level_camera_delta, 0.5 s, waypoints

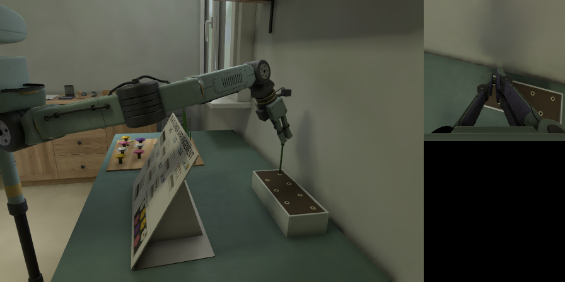R 247 260 879, 49 84 23, 42 0 -91, 4. Base. Camera 465, 1 31 95, 100 -2 0

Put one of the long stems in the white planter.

R500524501500500500496 B500500500
